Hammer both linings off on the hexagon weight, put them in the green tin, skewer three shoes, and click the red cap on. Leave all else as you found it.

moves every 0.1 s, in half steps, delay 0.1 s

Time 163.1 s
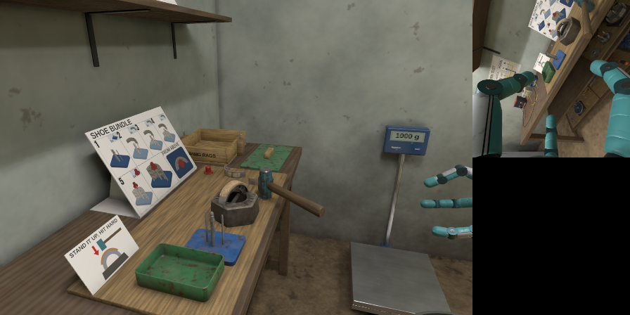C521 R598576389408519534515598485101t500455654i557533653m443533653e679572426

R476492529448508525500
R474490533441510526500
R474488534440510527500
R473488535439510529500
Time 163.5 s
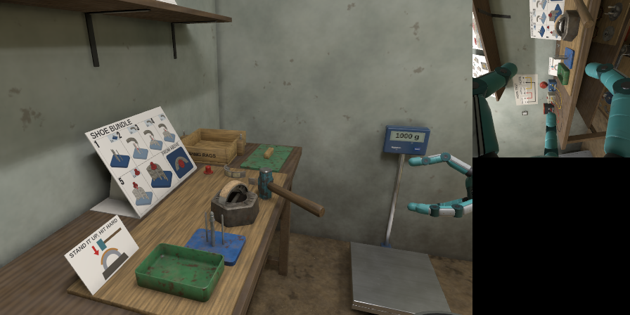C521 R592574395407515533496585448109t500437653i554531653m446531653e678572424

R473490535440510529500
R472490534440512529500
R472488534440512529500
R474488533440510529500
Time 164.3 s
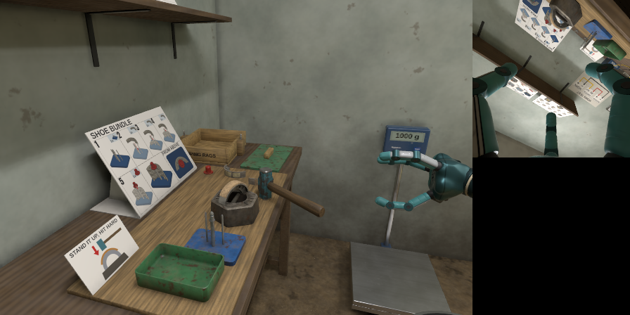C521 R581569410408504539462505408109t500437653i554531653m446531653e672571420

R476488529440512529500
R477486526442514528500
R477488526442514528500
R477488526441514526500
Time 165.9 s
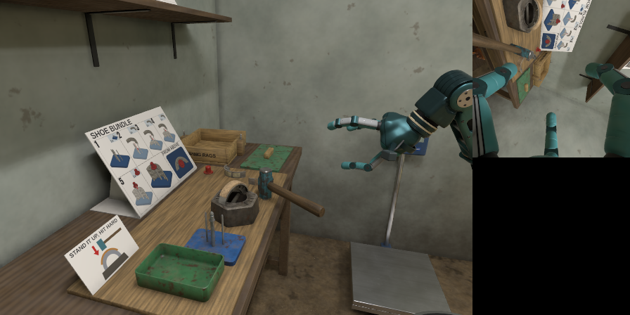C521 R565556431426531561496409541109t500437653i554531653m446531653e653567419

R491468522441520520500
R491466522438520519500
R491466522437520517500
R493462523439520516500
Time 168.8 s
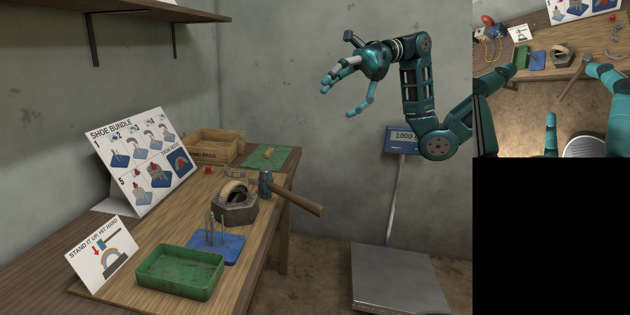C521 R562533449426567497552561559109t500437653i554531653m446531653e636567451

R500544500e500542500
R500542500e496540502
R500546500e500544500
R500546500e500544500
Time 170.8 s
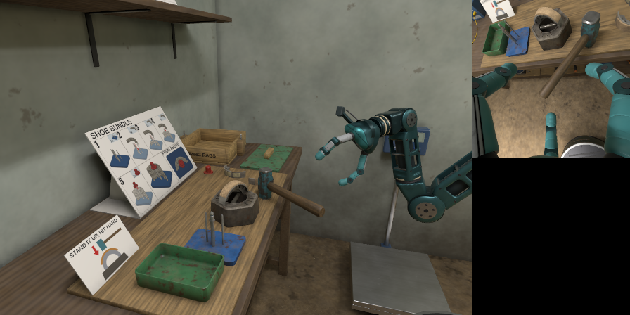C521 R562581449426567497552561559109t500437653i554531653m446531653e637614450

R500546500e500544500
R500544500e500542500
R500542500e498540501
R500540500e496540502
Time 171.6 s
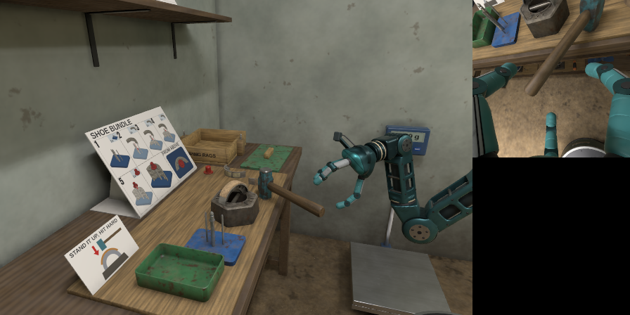C521 R562599449426567497552561559109t500437653i554531653m446531653e635633451

hold
hold
R485516496
R467532496
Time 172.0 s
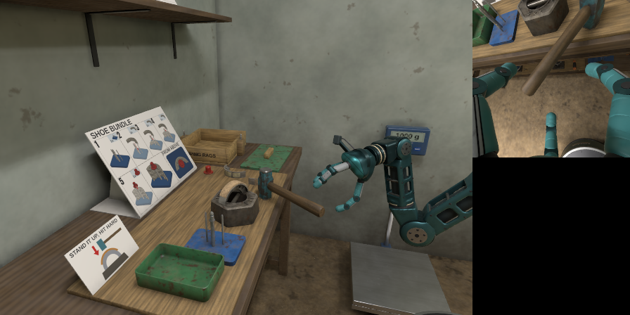C521 R562600449426567497552561559109t500437653i554531653m446531653e635635451

R455542495
R454544496500498500500
R453546494
R451546495500500500500
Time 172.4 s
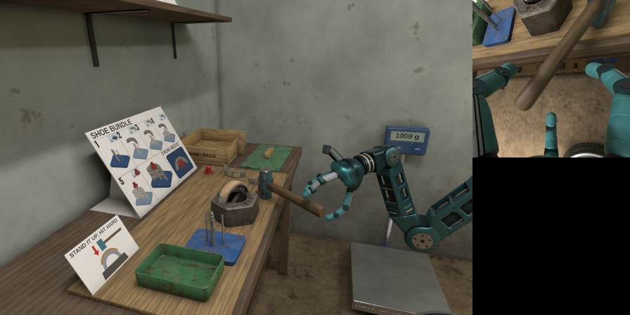C521 R554608448426567496552561559109t500437653i554531653m446531653e637637447

R451546495
R452544497500500500500
R458538496
R467530496
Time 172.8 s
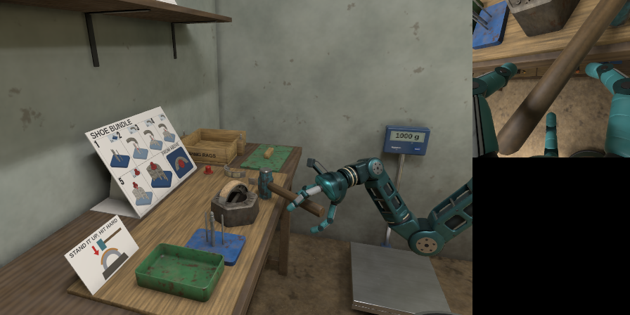C521 R543618447426568496552561559109t500437653i554531653m446531653e637638444

R481518498
hold
R500500500
hold
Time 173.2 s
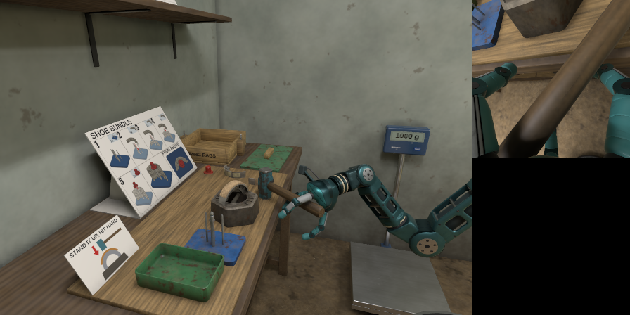C521 R538622447426567496552561560109t500437653i554531653m446531653e637638443

Rt500513500i491495500m509495500
Rt500527500i482489500m520489499
Rt500518504i490494504m519489500
Rt500527496i480489497m514492499
Rt500535486i481489496m506496500
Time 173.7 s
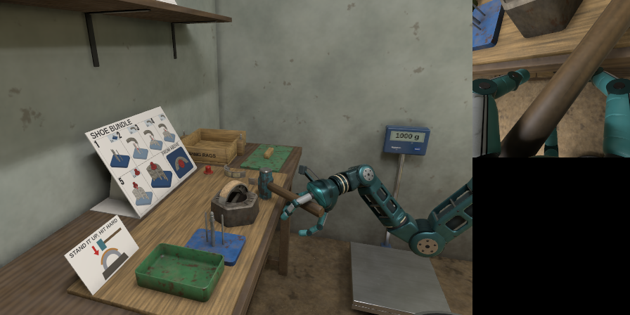C521 R538622447426567496552561559073t500459654i542524654m462522653e637638443

Rt500534484i481489495
Rt500527484i482489493
Rt500521486i482490491
Rt500518487i483490490
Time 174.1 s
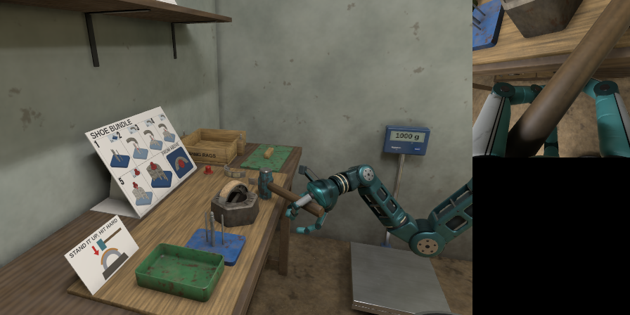C521 R538622447426567496552561559025t500497638i520511649m468519653e637638443

Rt500516488i484491489
Rt500514491i485491488
Rt500514486i486492487
Rt500514474i487492486
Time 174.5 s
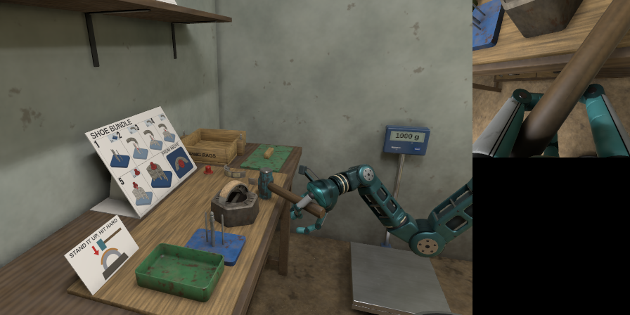C521 R538622447426567496552561560023t500520623i502501638m468519653e637638443

Rt500514478
Rt500506486i489493489m509495502
Rt500499496i489494484m515491497
R499498498503498501500t500492505i490494484m519489493
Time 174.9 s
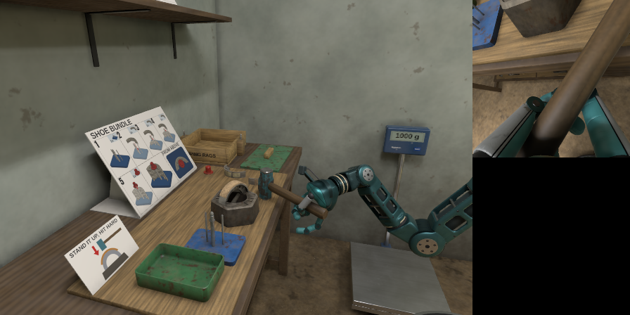C521 R538623447426568495553561559035t500533603i492495628m469518653e637638443

Rt500491507i490494484m518489492
Rt500491506i491495483m517490490
Rt500491506i491495483m516491488
R502496499t500491506m515491488
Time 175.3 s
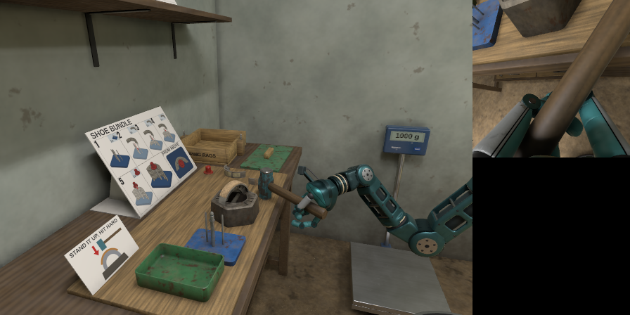C521 R538623447427568495553561559018t500528600i488493622m492505645e637638444

Rt500491506m514492486
Rt500497507m513492485
Rt500502508i492495485m513492485
Rt500504508i492495484
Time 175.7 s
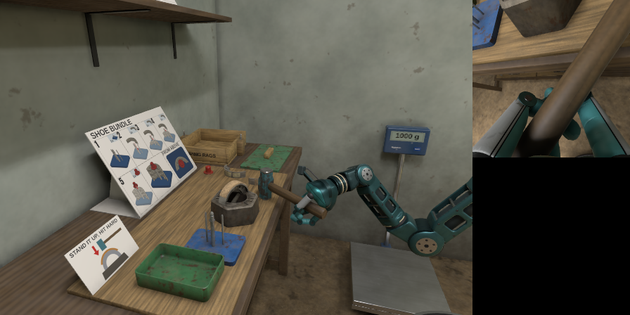C521 R538623447427568495553561559011t500524596i487492619m502499637e637638444

Rt500503508m513492485
Rt500502508
hold
Rt500498506
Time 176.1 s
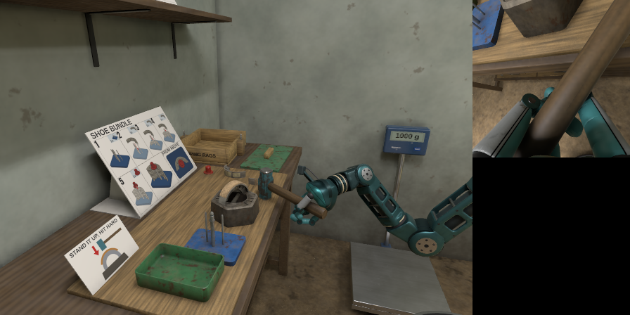C521 R538623447427568494552561559015t500529600i487493620m503498637e637638444

R502486499t500495504
R502466499t500493503
R499444498t500492504
R499426498t500492505
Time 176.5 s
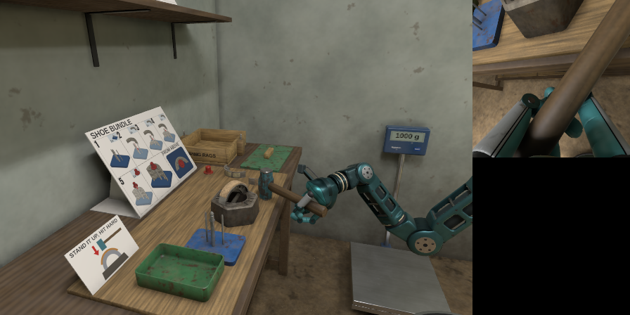C521 R538621447428569494553561559014t500527598i487492620m503498637e635637444

R500416496510500506500
R497416493512498507500t500504508
R492416488512496506500t500507511m513492485
R487412486510494506500t500509508
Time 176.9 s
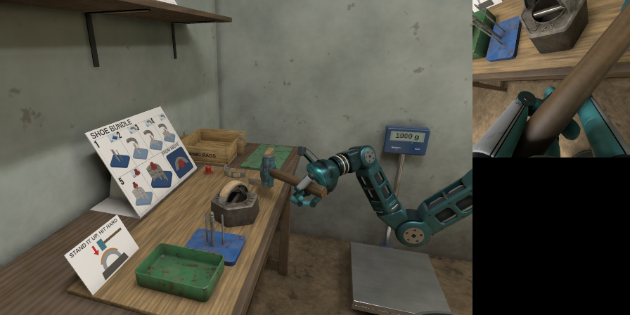C521 R537606446427568494552562559013t500524597i486492619m503498637e627630447

R486412485510494506500t500508508
R486414480510494506500t500506510
R477420471511492508500t500504507m513492485
R466436461511490508500
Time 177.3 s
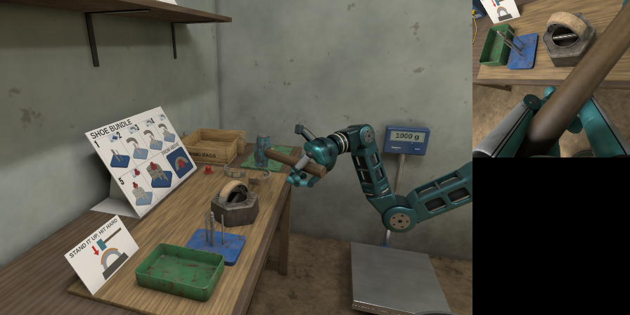C521 R534588442426567491549562562017t500531605i488493621m503498638e616618449

R456458450511486508500
R448480443510482511500
R450494446510482511500
R459498455509486509500
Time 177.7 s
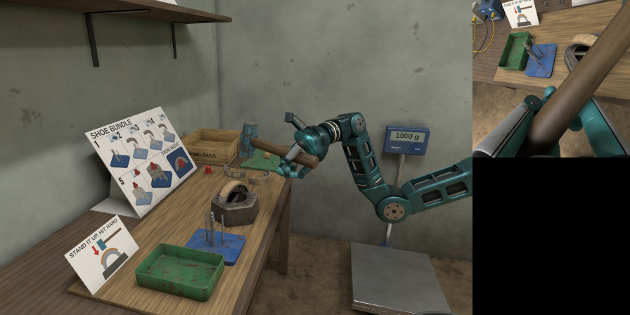C521 R524580432425565485540562567017t500533607i488493621m504498638e608610445

R475496470509492509500
Rt500495498
R504490498t500492502
R505492502t500490506
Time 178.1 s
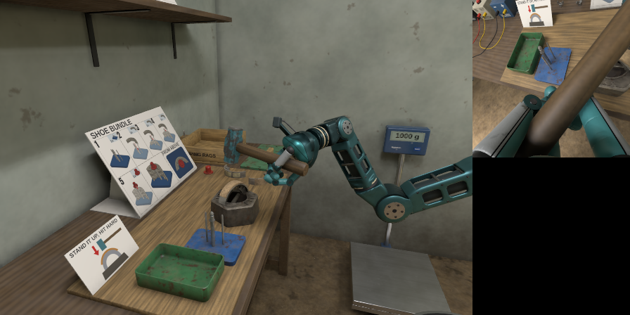C521 R517581425425564480534562570017t500532606i488493621m504498638e606607442

Rt500490506
Rt500491506
R504492500t500491506
R507490501
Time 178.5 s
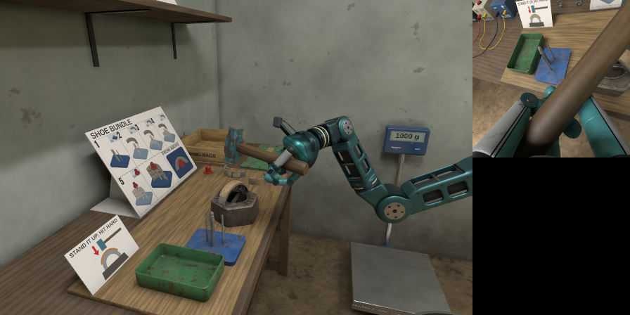C521 R517581425425563480534562570013t500525597i487492620m504498638e607607442

R507488501508500507500t500505508m513492485
R504490500t500508510
Rt500509508
Rt500507510
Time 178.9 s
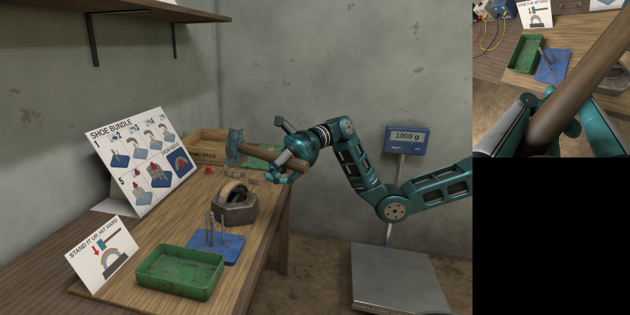C521 R517580426425563480534563570016t500528600i487492620m504497638e607607442

R503486501508500507500t500505510
R493456512518500514500t500503510
R482422522527500520500
R476404529534500524500t500497500
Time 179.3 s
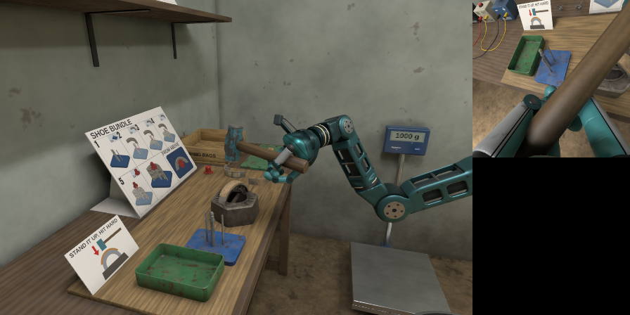C521 R516578426423562482533562572017t500532607i488493622m504498639e606606442

R478406528534500526500t500493504
R475406527533500526500t500490507
R476410525532500525500t500490506
R488440517524500517500t500490506m514492485
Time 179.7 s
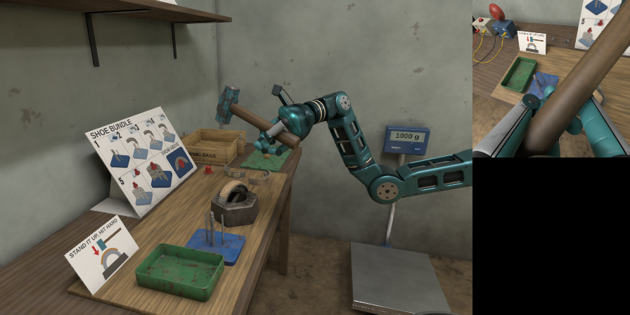C521 R510559433415553492524551582016t500529602i487493621m505497638e600592444

R504488503510500506500t500491506
R528578480488500484500
R549664459468502460500
R560750449449502436500
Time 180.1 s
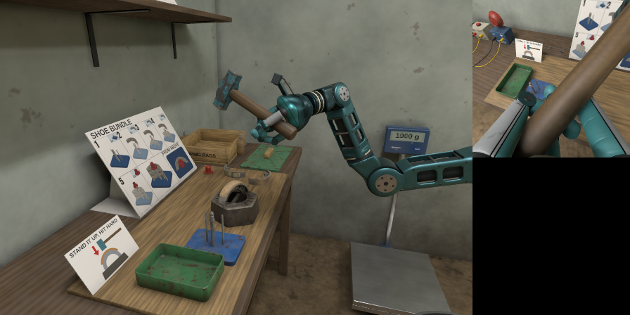C521 R510558433415553494524549584015t500524596i486492619m506497638e600591444

R558758450445500431500t500506509
R535568472487500482500t500509509
R507362497534500539500t500508510
R489356510528500535500t500501509
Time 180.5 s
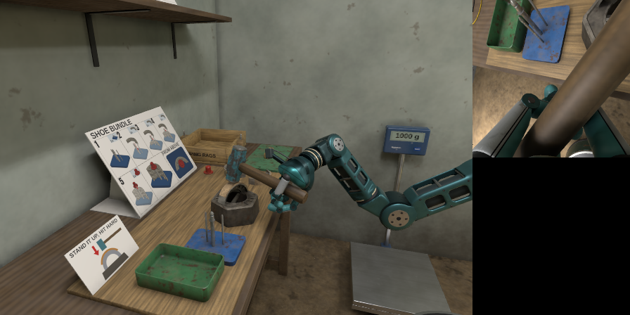C521 R520598424438574475544560567018t500529598i487492619m506497638e610613442

R487438515511500513500t500498507
R496508511t500495507
R495506507t500492507
Rt500491507
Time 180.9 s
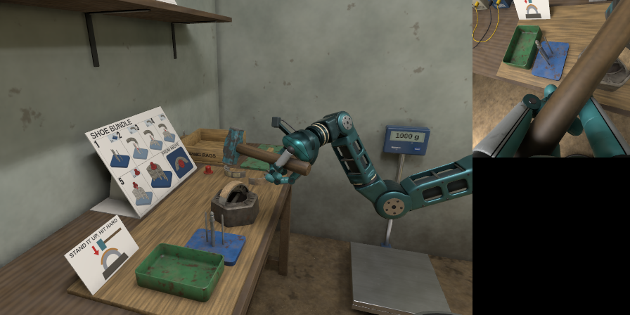C521 R518582426430569481537558572018t500530601i487492620m506497638e605605442

Rt500491509
Rt500492512
R509496505515500499500
R512500507524500491500
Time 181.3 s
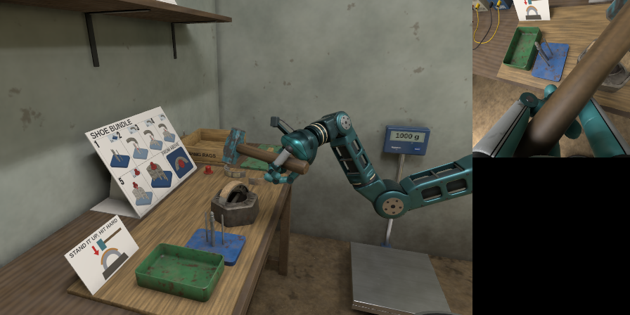C521 R518581426429568481537558572015t500525597i486492620m506497638e605604442

R514500506529502486500
R515500508530502483500
R513500509528502484500
R512496507525500488500
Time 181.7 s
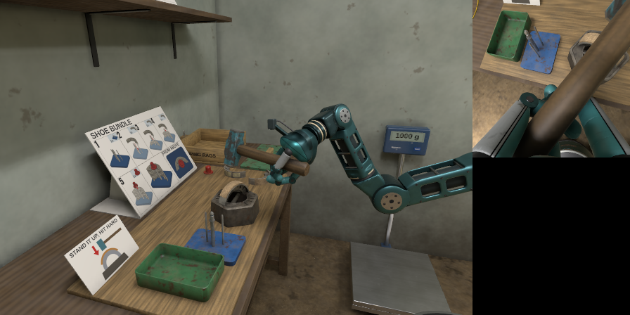C521 R520584428439579492544542579016t500526597i486492620m506497638e602598441

R509494505518500496500
hold
Rt500504508
R504492500t500505511
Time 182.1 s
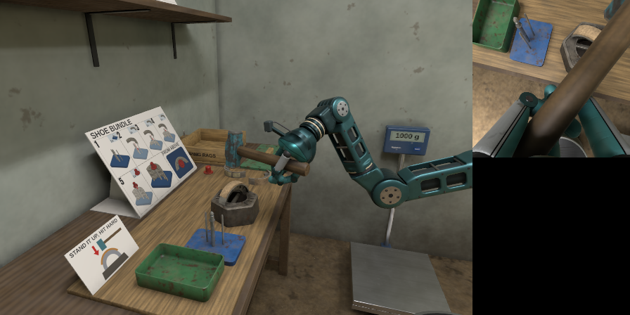C521 R521584430446584499548531582016t500526599i486492620m506497638e600594439

R503486501508500507500t500504513
R491456509518500514500t500501512
R478420519528500522500t500498508m512493485
R474398524533500526500t500495504m513493486
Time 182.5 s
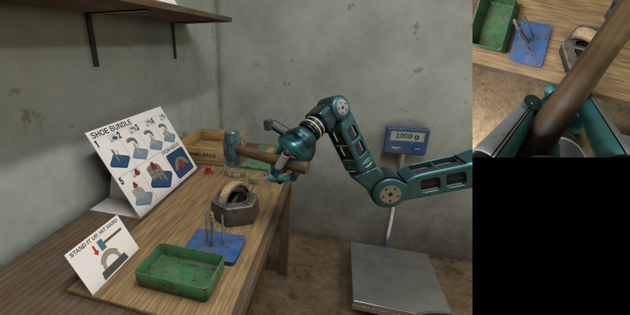C521 R520582431445584502547529583019t500532605i487493621m506497639e599592439

R475398526533502526500
R474400524532502529500
R475406523531500527500t500498502
R485438514522500518500t500496502
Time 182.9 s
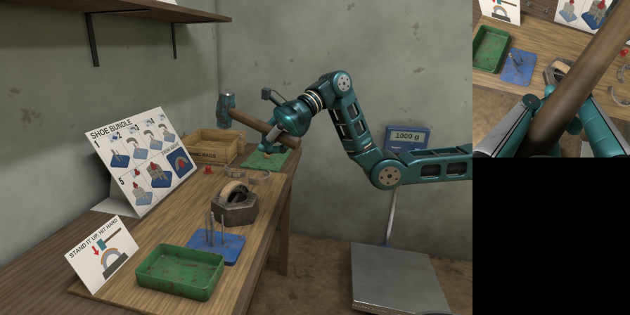C521 R513562437434573517544520587018t500530602i487492621m506497639e596578438

R501486502508500507500t500495502
R527576478487500486500t500495504
R550662456468500462500t500496507
R562750444447500437500t500496509
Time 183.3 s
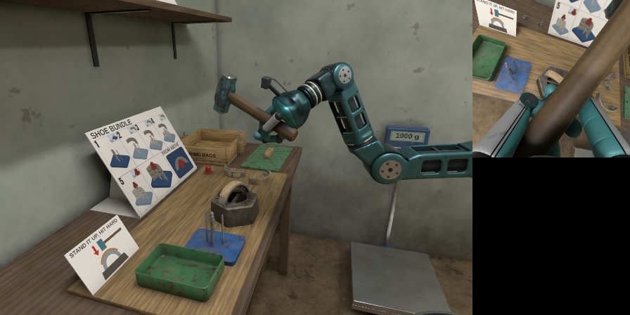C521 R513561437433572519544518588017t500527598i486492619m507496639e596578437

R559758447443500432500t500502506
R534570475487500482500t500502507
R503364501533500537500t500501509
R489358510534500539500t500500507m514492484
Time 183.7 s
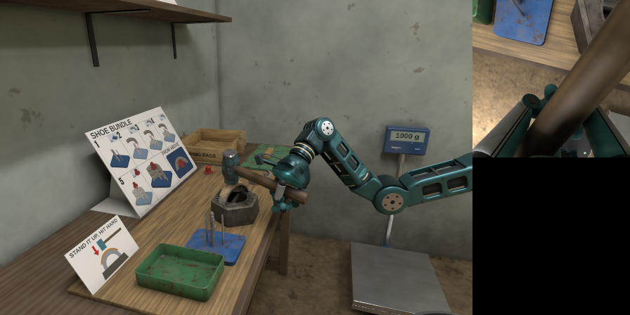C521 R523600427462592495552526582018t500529598i486492619m506496639e601598438

R486442513513500518500t500498505
R498504514t500499505
Rt500499506
hold
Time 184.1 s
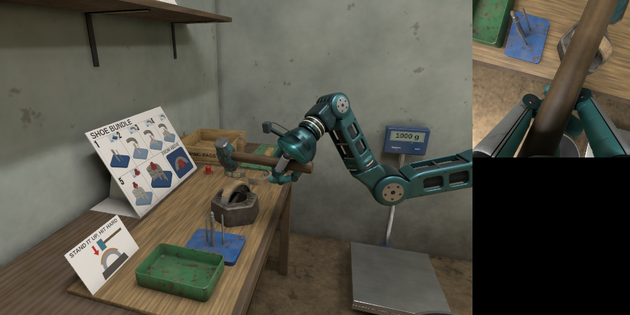C521 R521585429451587506549522585019t500530601i487492619m507496639e599591437

Rt500499505
R505488497505500511500
hold
R501492502501502515500t500498504
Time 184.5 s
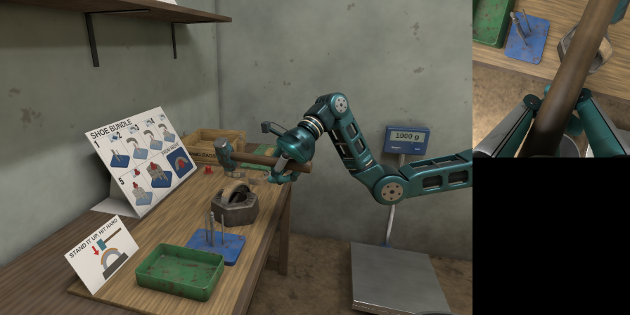C521 R521584429450586506548522585019t500531601i487492620m507496639e599591437

R505492502491502522500t500498503
R509490505484502527500
R507490505479504530500t500499504
R507490505477504531500t500499505
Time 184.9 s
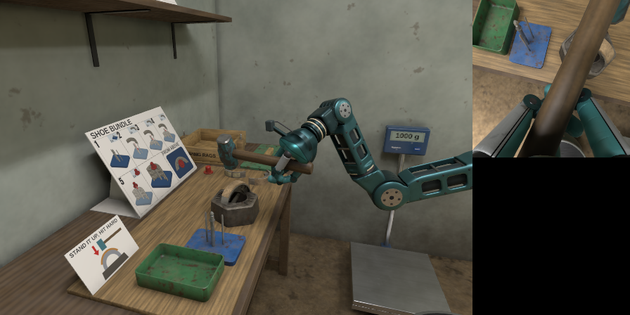C521 R521584430442582500547534582019t500530600i487492620m507496639e601596439

R509492505476504529500
R508490503478504528500t500499505
R508490503480502527500t500499505
R505490502486502522500
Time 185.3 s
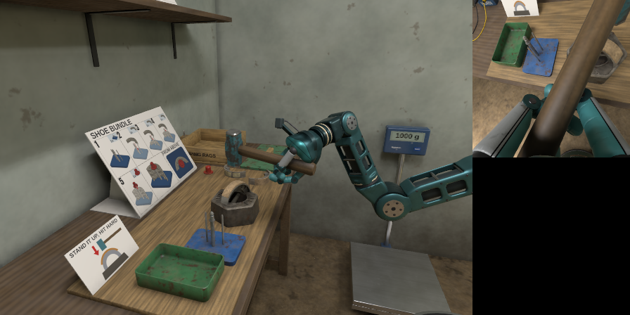C521 R521583430429570487542557571020t500531602i487492620m507496639e607607443

R505492502
R504492500504500509500t500498504i491495483
R504492498508500507500t500498504
hold
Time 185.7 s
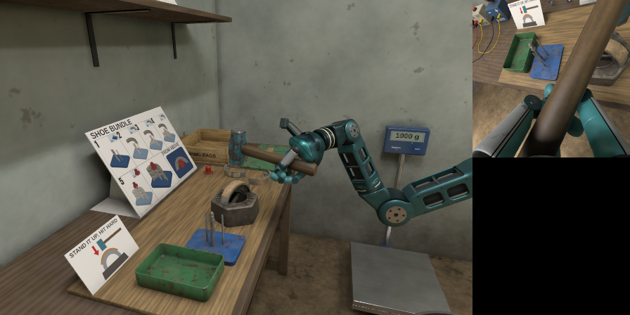C521 R522583431424563482539566565019t500531601i487492620m507496639e610612444

hold
R494456510518498514500
R484416521526498523500
R481394525532500529500t500499505
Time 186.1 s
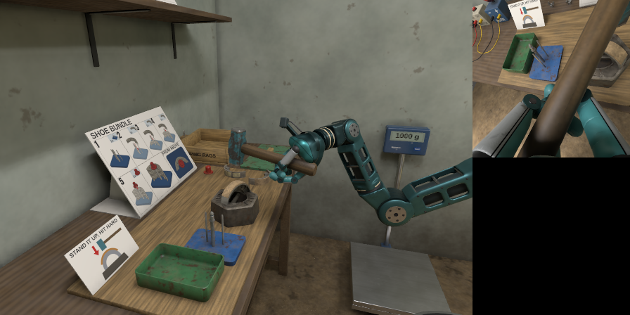C521 R521581431423562483538564567019t500530601i487492620m507496639e609610444

R483400526532500529500
R481400525530500530500t500499505
R481406525528500526500
R490438516520500519500t500498504
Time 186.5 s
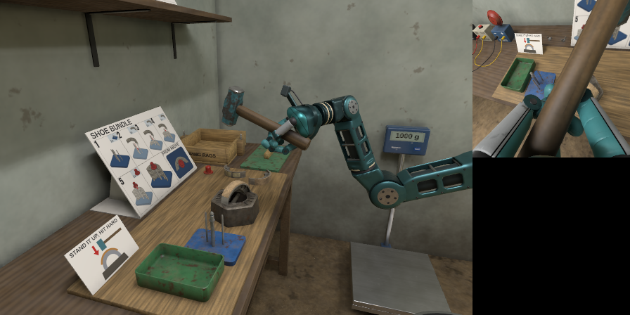C521 R515560437414550493527556578019t500531601i487492620m507496639e603597447

R503486501508500507500
R523578478488500484500
R539666457468500462500
R547756446447500437500
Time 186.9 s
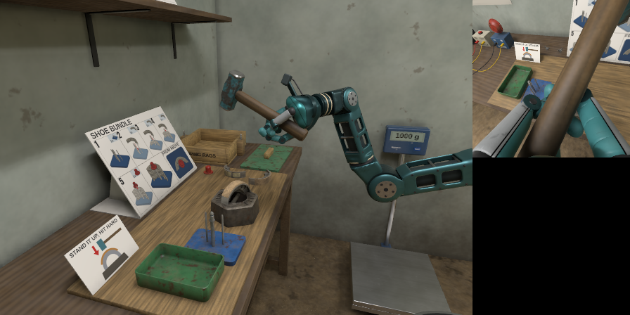C521 R514555438412547495525554581019t500530600i487492620m507496639e602597447

R543764446443500432500t500499505
R522570472487500482500t500499506
R499360498535500536500t500498507
R493352512533500537500t500497509
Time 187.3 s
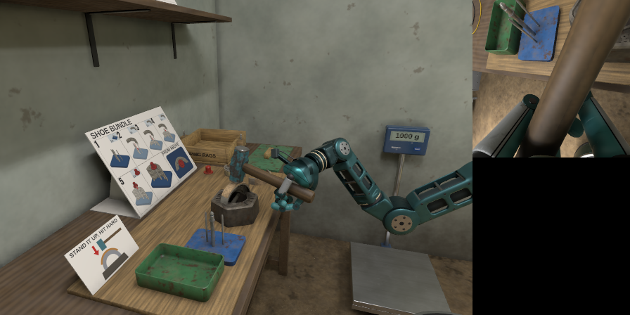C521 R523599427435572476547564561020t500531600i486492619m507496638e613617443

R495440513515500517500t500497508
R501508511t500494508
Rt500491507
Rt500491506
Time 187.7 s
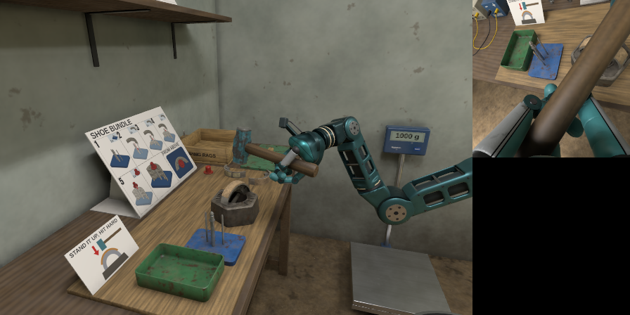C521 R521583430426565484539562568019t500530600i487492619m507496639e608610443

Rt500491506
Rt500497507
R504492500t500501508
R498474505515500508500t500503509
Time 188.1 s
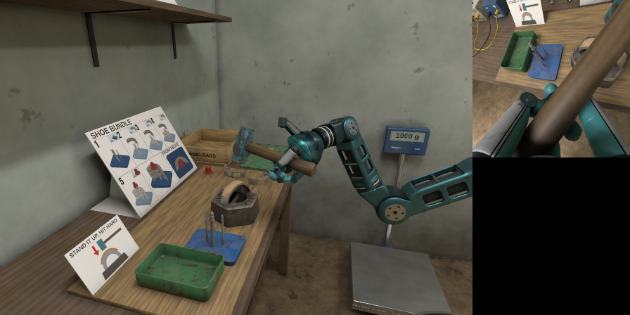C521 R521582430426565483539562568017t500525595i486492619m507496638e608610444

R487438515528498513500t500502512
R480408523537498518500t500501515
R477402526540498519500t500499517
R476406525540498519500t500496517
